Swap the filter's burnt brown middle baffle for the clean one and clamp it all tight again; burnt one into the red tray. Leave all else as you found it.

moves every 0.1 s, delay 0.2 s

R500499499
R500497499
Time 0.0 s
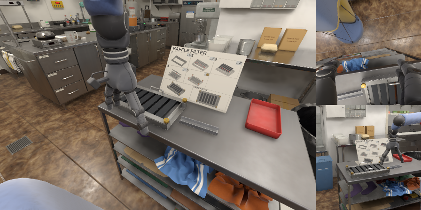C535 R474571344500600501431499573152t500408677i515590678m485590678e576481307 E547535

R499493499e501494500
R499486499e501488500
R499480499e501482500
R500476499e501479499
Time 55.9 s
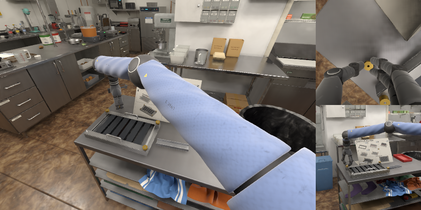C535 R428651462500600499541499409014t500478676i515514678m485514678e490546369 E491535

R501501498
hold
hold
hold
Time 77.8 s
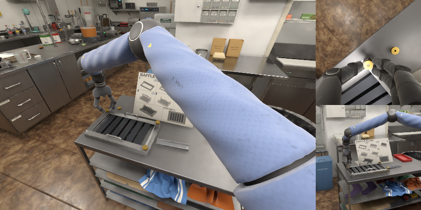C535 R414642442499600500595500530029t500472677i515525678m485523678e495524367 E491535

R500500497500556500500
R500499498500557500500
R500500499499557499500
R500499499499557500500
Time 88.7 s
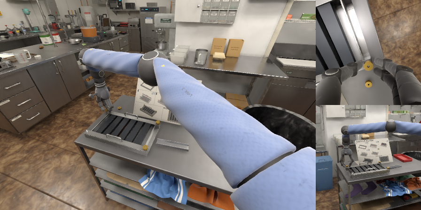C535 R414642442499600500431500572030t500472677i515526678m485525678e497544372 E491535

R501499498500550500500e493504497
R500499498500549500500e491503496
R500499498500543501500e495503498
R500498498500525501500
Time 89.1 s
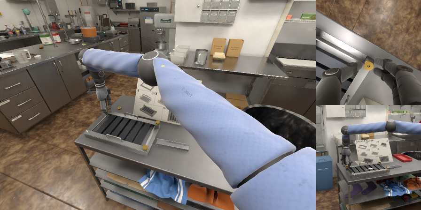C535 R414642442500600500504500600030t500472677i515526678m485525678e497545372 E491535

hold
R500499498500501500500
hold
hold
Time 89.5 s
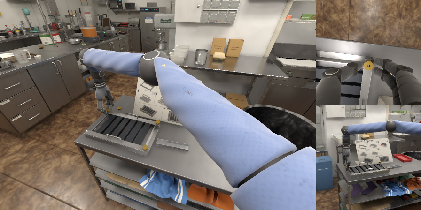C535 R414642442500600500526500596030t500472677i515526678m485525678e498544373 E491535

R500499499500499500500t500506500i500495500m500495500
Re492500496
R500499498500499500500t500506500i500495500m500495500
R500498498500498500500t500501500i500495500m500495500
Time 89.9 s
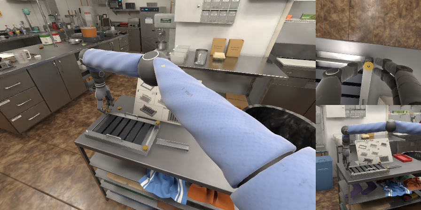C535 R414643442500600500526500597023t500476677i515523678m485522678e497544372 E491535

R501498499500498500500i500495500m500495500
R501498499500497500500i500495500m500499500
R501499498500495500500i500495500m500501500
R500499498500491500500t500502499i500499500m500499500
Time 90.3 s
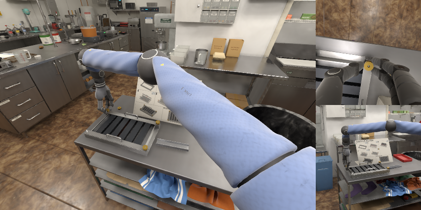C535 R414642442500600500523500597019t500477677i515518678m485518678e497543372 E491535

R500499498500479499500t500506498i500497499m500495499
R500499498501465499500t500509497i500495497m500493498
R500498498501455500500t500508497m500495498
R501498499500449500500t500508497i500494498m500494498e495490496
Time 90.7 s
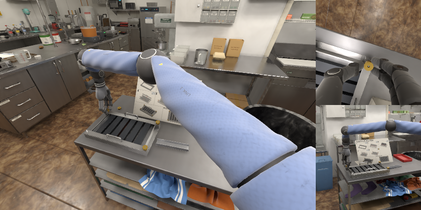C535 R414642442500600500501500600017t500477677i515517679m485518678e496542372 E491535

R501498499500445500500t500510497i500494498m500493498
R500498499500443499500t500511496i500493497m500492497
R500498499500444500500t500512496i500493497m500491497
R499498498500444500500e490486493
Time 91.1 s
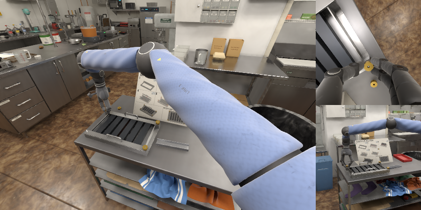C535 R414642442500600500432500573016t500478677i515515678m485517678e496537371 E491535

R500498499500443500500i500494498
R499498499500443500500
R499498498500443500500
R499498498500443500500e491484491
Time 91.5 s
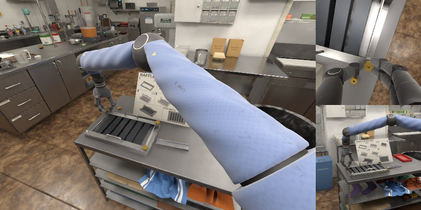C535 R414643442500600499400500500015t500478677i515514677m485517678e494530369 E491535

R499498498500443500500
R498498498500443500500
R498498497500443500500
R499498497500442501500
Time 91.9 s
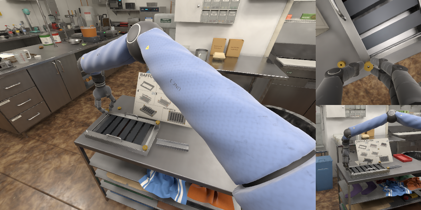C535 R413643442501600499440500420015t500478677i515514677m485516678e491520364 E491535

R499498497500445501500
R499498497500448501500
R499498496500449500500
R499498496500450500500
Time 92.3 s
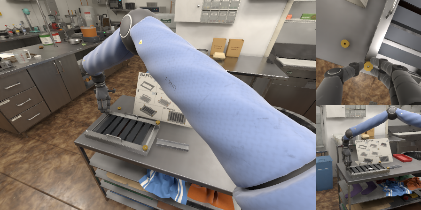C535 R413643442500600500515500401015t500477677i515514677m485516678e489514361 E491535

R499498496500450500500
R499498496500451500500
R499498496499451500500
R499498496499451500500
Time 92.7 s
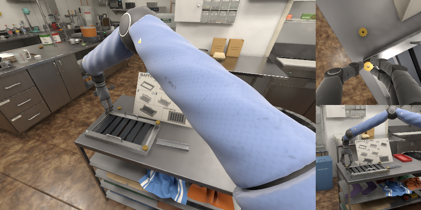C535 R413643442501600500571500429015t500477677i515514677m485516678e489514361 E491535

R499498496499451500500
R500498496500450500500t500514494i500495498m500493497
R500499497500451500500
R500498497500451500500
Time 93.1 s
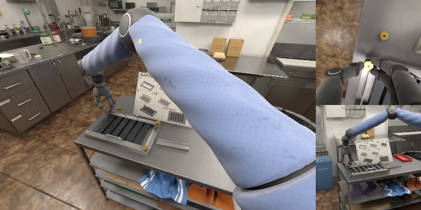C535 R413643442501600500600499503014t500479677i515516678m485515678e489514361 E491535

R501498497499450500500t500511496i500492498
R501498498499450500500
R501498498499451500500i500490497
R500499498500452501500
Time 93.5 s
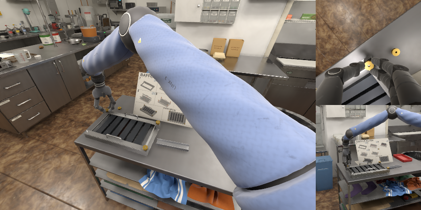C535 R413643442500600500574500568014t500480676i515517678m485515677e489514361 E491535

R500499498500467501500
R500498498500486500500
hold
hold
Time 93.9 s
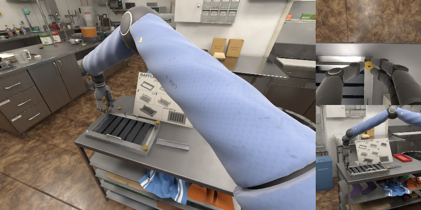C535 R413643442500600500535500594014t500480676i515517678m485516677e490513361 E491535

R500499498500503500500t500508497i500491497m500494498
R500499499500509500500t500504499i500496499m500497499
R500499499500528500500t500499500i500501500m500501500
R500499499500546500500t500498500i500502500m500502500e505526511
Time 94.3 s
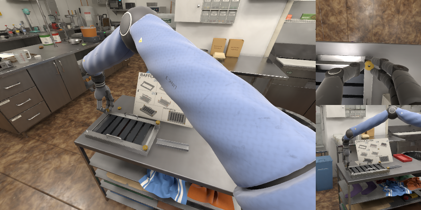C535 R413643442500600500538500592014t500480676i515517678m485516678e490514361 E491535

R500499499500553501500t500497500i500503500m500503500
R501500499500553500500t500496500i500504500m500504500
R501499498500552500500t500494500i500508500m500507500
R500499498500552500500t500495500
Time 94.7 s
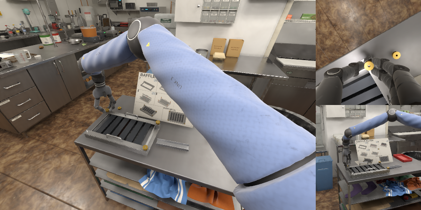C535 R413642442500600500589500546021t500476677i515520678m485519678e493521366 E491535

R500499500500551500500t500499500i500504500
R500500499500552500500
R500500499500551500500t500501500
R500499498500551500500
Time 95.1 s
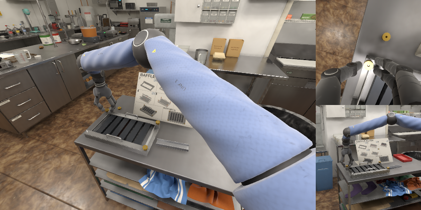C535 R413642442499600500596501473030t500473676i515526678m485525678e495529369 E491535

R500499498500551500500
R501499498499552500500
R501499499499551500500
R501500499500551500500
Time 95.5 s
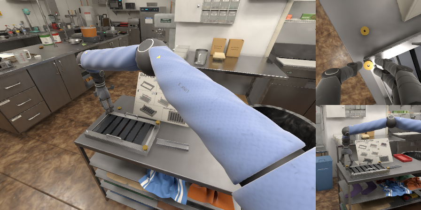C535 R414642442499600500553500415030t500473676i515526678m485525678e497536371 E491535

R500499498500550499500
R501499498500552500500
R500499498500551500500
R501500499500549500500e492511497
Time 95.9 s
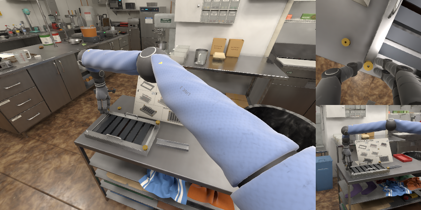C535 R414642442500600500481500402030t500473676i515526678m485525678e496542372 E491535

R499499497499548500500
R500498498500548500500e493505497
R501499498500534500500
hold
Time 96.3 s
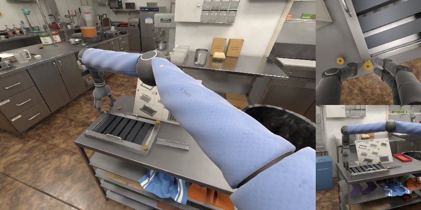C535 R414642442500600500422500438030t500473676i515526678m485525678e496544372 E491535

R500499498500502500500
hold
Rt500502500i500497500m500498500
R501498499t500505500i500494500m500495500e494500497
R501498500e495497497
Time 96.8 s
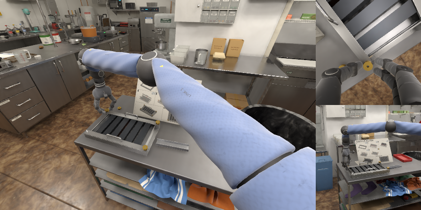C535 R414642442500600500415500448030t500473676i515526678m485525678e496545372 E491535

R501498500500499500500t500499500i500494500m500495500
Rt500498500i500494500m500495500
R500499498500498500500i500494500m500495500
R501499498500497500500i500498500m500495500
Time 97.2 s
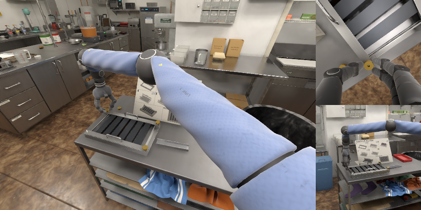C535 R414642442500600500415500447022t500475677i515519679m485519678e495543371 E491535

R501499498500496500500i500500499m500495500
R501499499500493500500m500495500
R501499499500481500500t500504499i500495499m500498499
R501499499501468500500t500508498i500492498m500495498
